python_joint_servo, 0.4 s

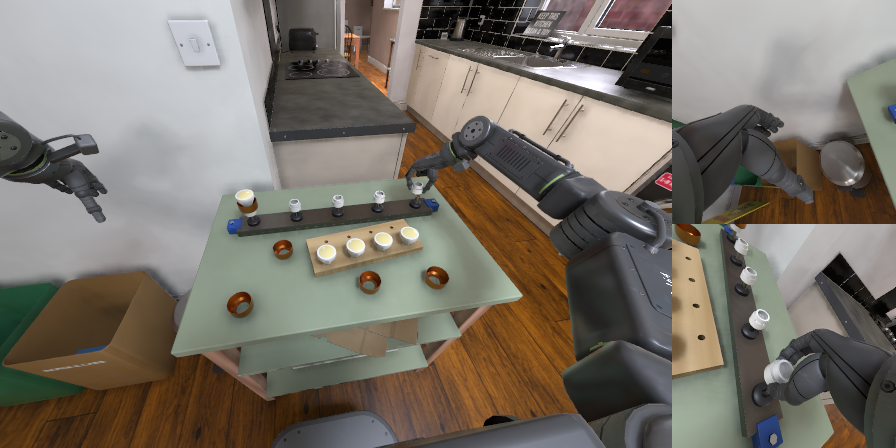R joints 84 50 -78 59 107 -66 -42, 641 -336 101, -1 1 -100, 70 72 0, 24, tips 14 21 104, 20 58 105, 6 57 105, -9 36 47, -18 35 42. L joints 143 66 -132 106 77 -75 66, 528 380 222, 0 0 -100, -88 -48 0, 81, tips 13 10 103, 18 -89 104, 3 -90 105, -11 -90 102, -24 -88 86. Torso joints 597. Base. Head -9 44. Camera 135 -12 490, 70 -11 -70, -15 -99 0
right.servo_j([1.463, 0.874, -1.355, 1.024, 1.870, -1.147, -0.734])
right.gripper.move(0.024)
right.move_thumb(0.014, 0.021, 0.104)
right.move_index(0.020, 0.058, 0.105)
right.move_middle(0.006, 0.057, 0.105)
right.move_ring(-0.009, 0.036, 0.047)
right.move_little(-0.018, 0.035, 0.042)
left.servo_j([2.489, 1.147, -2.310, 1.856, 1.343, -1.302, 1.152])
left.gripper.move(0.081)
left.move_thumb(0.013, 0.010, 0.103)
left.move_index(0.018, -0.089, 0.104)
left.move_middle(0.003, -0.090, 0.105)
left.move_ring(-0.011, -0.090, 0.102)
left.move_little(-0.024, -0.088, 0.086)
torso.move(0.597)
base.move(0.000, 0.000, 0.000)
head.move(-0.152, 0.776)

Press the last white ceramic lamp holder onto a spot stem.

right.servo_j([1.443, 0.828, -1.339, 0.892, 1.880, -1.159, -0.829])
right.gripper.move(0.009)
right.move_thumb(0.017, 0.046, 0.095)
right.move_index(0.018, 0.044, 0.101)
right.move_middle(0.005, 0.045, 0.100)
right.move_ring(-0.009, 0.036, 0.046)
right.move_little(-0.018, 0.034, 0.043)
left.servo_j([2.490, 1.148, -2.310, 1.856, 1.343, -1.302, 1.151])
base.move(0.000, 0.000, -0.001)
head.move(-0.154, 0.776)
